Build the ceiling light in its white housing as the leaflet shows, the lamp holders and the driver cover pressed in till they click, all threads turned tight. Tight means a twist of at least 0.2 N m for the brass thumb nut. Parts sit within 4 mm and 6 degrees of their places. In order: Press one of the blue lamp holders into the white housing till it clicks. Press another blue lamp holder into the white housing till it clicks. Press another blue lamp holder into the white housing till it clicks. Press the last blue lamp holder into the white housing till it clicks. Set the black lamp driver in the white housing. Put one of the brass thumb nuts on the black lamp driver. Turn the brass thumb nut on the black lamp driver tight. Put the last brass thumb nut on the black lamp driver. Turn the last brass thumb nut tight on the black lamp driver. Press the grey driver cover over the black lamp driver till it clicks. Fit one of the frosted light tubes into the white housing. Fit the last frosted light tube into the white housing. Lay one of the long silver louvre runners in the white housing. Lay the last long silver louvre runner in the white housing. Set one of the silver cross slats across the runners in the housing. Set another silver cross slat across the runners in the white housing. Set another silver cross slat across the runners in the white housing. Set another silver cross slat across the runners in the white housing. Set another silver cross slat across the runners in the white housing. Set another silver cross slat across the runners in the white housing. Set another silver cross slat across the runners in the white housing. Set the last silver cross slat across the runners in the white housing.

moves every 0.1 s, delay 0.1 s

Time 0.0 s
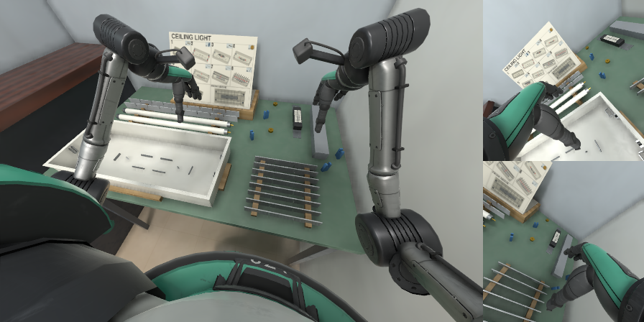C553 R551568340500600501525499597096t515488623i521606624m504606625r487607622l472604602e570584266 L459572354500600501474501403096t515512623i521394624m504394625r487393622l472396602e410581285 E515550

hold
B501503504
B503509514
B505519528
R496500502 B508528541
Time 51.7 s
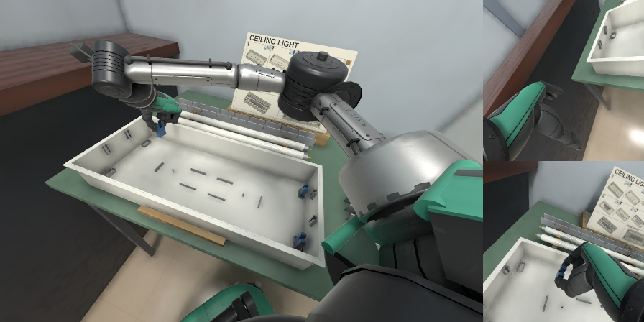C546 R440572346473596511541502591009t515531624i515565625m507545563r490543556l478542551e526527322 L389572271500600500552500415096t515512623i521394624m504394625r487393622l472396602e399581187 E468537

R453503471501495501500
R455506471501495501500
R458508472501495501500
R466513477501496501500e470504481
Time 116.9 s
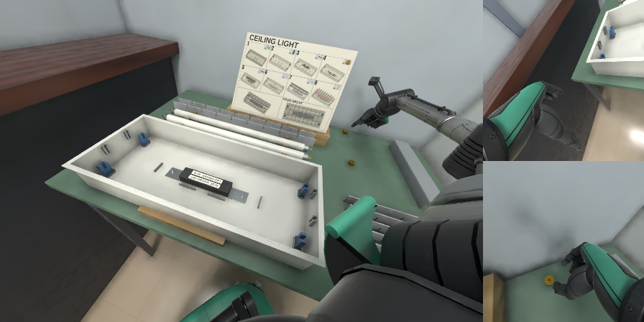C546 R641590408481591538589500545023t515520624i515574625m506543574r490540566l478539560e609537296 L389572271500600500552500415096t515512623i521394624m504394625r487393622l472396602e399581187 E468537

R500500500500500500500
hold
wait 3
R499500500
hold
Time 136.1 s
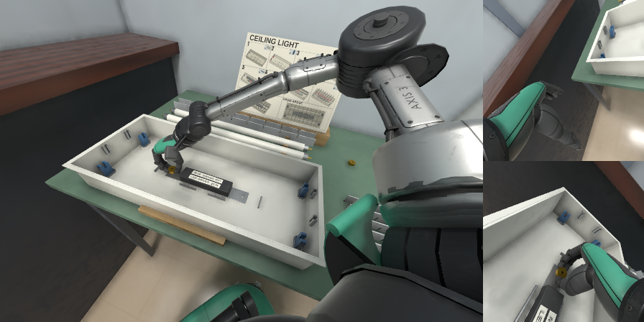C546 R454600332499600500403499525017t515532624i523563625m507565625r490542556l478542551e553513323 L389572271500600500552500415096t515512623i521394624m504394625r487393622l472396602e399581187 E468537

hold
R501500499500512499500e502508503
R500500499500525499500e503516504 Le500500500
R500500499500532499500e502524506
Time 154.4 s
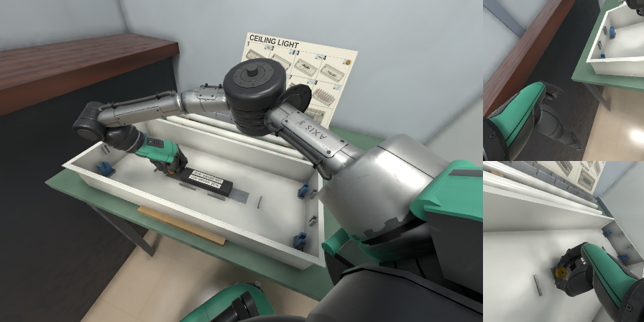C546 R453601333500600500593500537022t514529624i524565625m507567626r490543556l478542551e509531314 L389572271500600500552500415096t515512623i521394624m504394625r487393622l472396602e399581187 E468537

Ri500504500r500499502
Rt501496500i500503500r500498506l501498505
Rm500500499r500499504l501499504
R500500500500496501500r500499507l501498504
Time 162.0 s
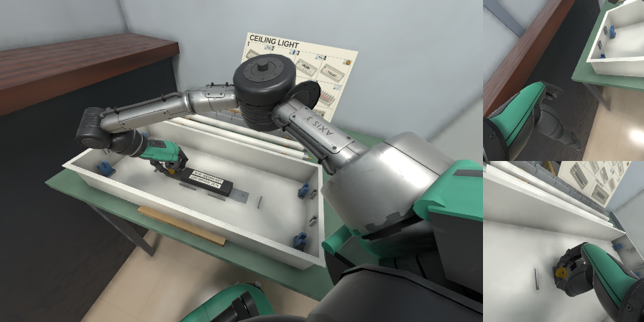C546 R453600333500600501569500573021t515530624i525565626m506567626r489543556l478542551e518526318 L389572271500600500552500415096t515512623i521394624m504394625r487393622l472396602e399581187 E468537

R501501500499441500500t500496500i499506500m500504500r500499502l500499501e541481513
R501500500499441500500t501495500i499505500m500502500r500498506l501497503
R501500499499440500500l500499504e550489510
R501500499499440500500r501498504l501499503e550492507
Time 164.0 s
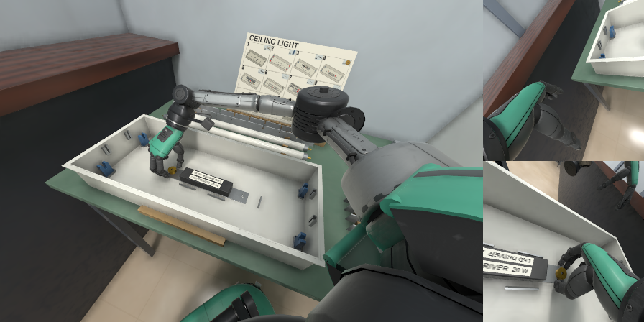C546 R454600333500600500454500411032t515524624i524570625m506571626r490540566l479539559e534541324 L389572271500600500552500415096t515512623i521394624m504394625r487393622l472396602e399581187 E468537

R499500500500440499500e431499476
R500499500501444499500
R499497500501464499500
R500499501501485498500
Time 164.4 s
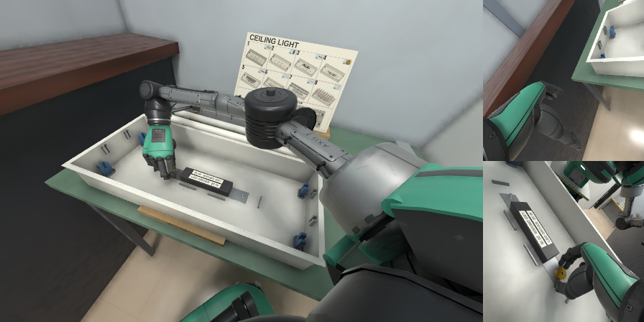C546 R454600333499600499532499405032t515524624i524570625m506571626r490540566l479539559e512541315 L389572271500600500552500415096t515512623i521394624m504394625r487393622l472396602e399580187 E468537

hold
R501500501
hold
hold
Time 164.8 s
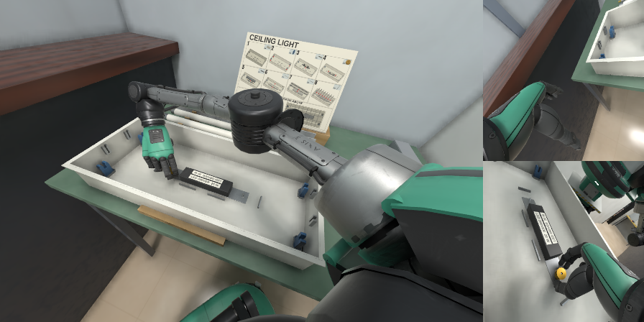C546 R454600333500600499538499407032t515524624i524570625m506571626r490540566l479539559e510541314 L389572271500600500552500415096t515512623i521394624m504394625r487393622l472396602e399581187 E468537

R500500501501500500500t500504501i500495500m500494500
Rt500509501
R500500501t500504500i500495500m500494500
R500500501500504500500t500505500i500495500m500495500
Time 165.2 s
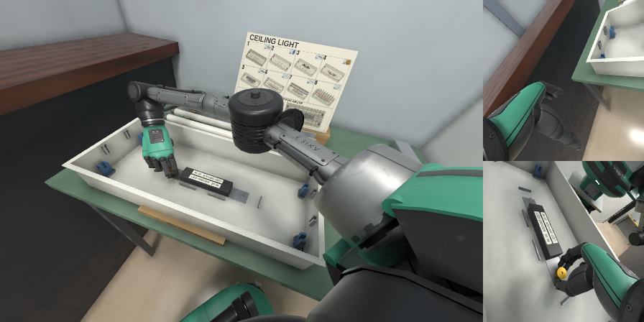C546 R454601333500600500538500407021t515529625i524566625m506566626r490540566l479539559e510541314 L389572271500600500552500415096t515512623i521394624m504394625r487393622l472396602e399581187 E468537

R501501500501524500500t500504499i500498500m500497499
R501501500501546500500t501510498i499496499m500495498r500500498l500501498e549499524
R502500501500558501500t502515495i499494497m500493496r500500497l501500497
R502500500500560501500t503520493i498491497m500491496l501500497e568497521
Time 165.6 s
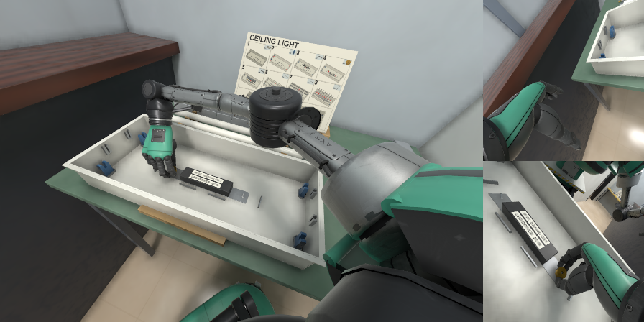C546 R454601333501600501485502401018t514532624i524565625m506564625r490540564l479539558e526541322 L389572271500600500552500415096t515512623i521394624m504394625r487393622l472396602e399581187 E468537

R502500500500560501500t503520493i498489497m499490496r500500497l501501497
R502499499500560501500i498489497r500500497l501501498e563491507
R501499499500557501500l500500498
R500499499500553501500r500500497l500500498e538477500
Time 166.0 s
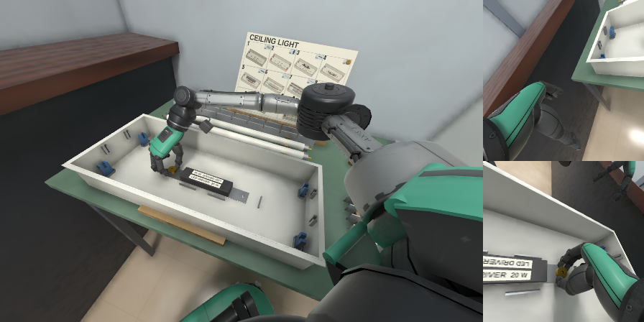C546 R454601333502600501416502445017t514533624i524565625m505564625r490540561l479540555e550538326 L389572271500600500552500415096t515512623i521394624m504394625r487393622l472396602e399581187 E468537

R500499499500546502500
R500499499500539502500r500501497l500501498e514472498
R500499499500535501500
R500499499500533500500e499480498
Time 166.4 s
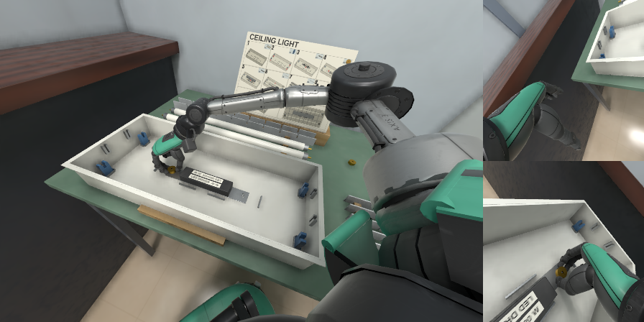C546 R454600333500600500400500501017t515532624i524565625m505564625r490541558l479541552e557526325 L389572271500600500552500415096t515512623i521394624m504394625r487393622l472396602e399580187 E468537

R500500498500534500500t503519493r500501498l500501499e501498499
R500500499500536500500e499510501
R500499499501539500500
R499500499501545499500r499502499
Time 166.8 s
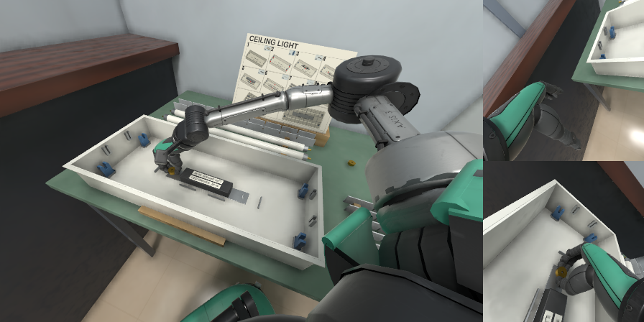C546 R454601333500600500413500550016t515533624i524565625m505564625r490542556l478542551e556527325 L389572271500600500552500415096t515512623i521394624m504394625r487393622l472396602e399581187 E468537

R498499499501554499500e467504502
R498499499501559500500
R498499500501560500500e449505497
R499499500501560499500
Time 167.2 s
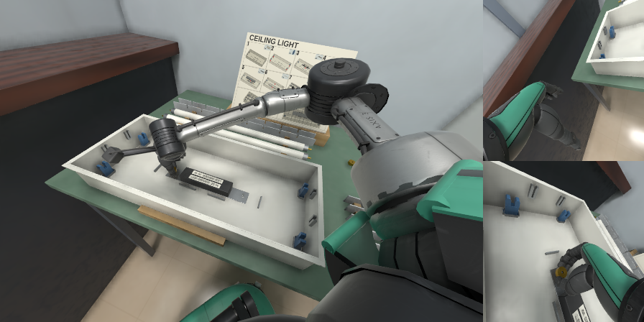C546 R453601333499600500475500597017t515532624i524564625m505564625r489543556l478542551e541530325 L389572271500600500552500415096t515512623i521394624m504394625r487393622l472396602e399581187 E468537

R499499500501560499500e448510490
R499499500500560499500
R499499500500560499500e453507483
R500498500500560499500e458506482
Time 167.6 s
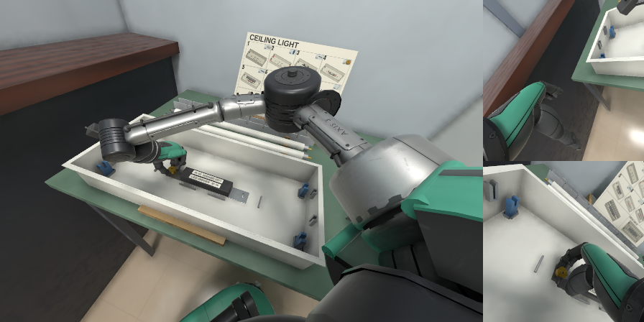C546 R453601333499600501557500582017t514532624i524564625m505564625r489543556l478542551e521534320 L389572271500600500552500415096t515512623i521394624m504394625r487393622l472396602e399581187 E468537

R500498500500559499500e462502481
R500499499499541499500e474499486
R500498499500518499500
R501498499
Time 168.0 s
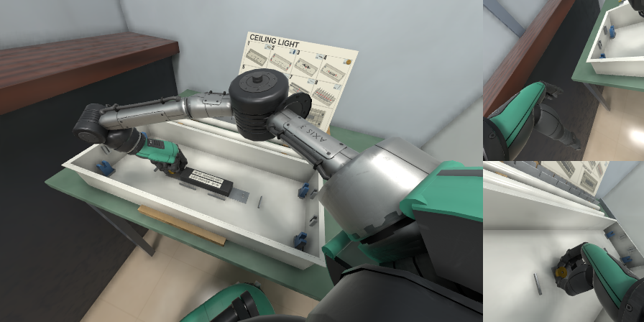C546 R453601333500600501593500538017t514532624i524564625m505564625r489543556l478542551e511534314 L389572271500600500552500415096t515512623i521394624m504394625r487393622l472396602e399580187 E468537

Rt504518494m501492497
R501498499499500500500t503513496i499492498m501495498
hold
Rt501508498i499495499m500496499
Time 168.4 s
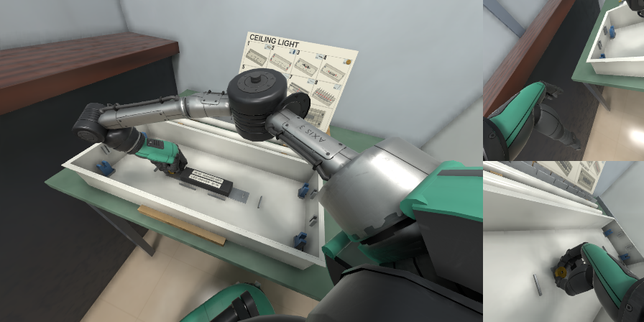C546 R453601333500600501593500537017t515532624i524564626m506564626r489543556l478542551e511534315 L389572271500600500552500415096t515512623i521394624m504394625r487393622l472396602e399580187 E468537

R500498500t500502500i499499500m500499500
R500498501500491500500t499500500i499500500m499500500
R500498501500469500500t500499499i500501499m500501499
R501498501500450500500t500499499i500502499m500502499e526480513
R501499500499442500500t500498500i500503500m500502500
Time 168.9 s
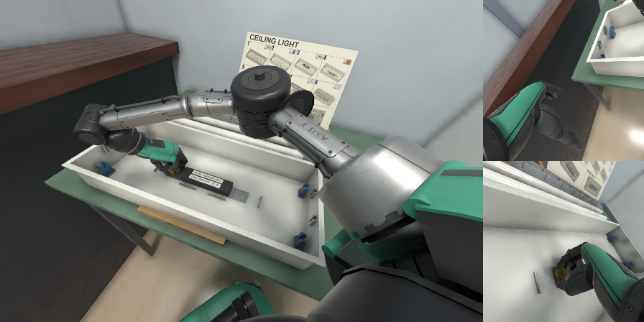C546 R453600333500600501578500562021t515530624i524565625m506566626r489543556l478542551e516530318 L389572271500600500552500415096t515512623i521394624m504394625r487393622l472396602e399580187 E468537

R501500499499441500500t500495500i500505500m500504500r500498502l500499502e539479514
R501501499499441500500t499494500i500503500r500499504l501497503
R501500500499441500500r500498507l501498505e547485511
R501500500499441500500t500498500l500499503
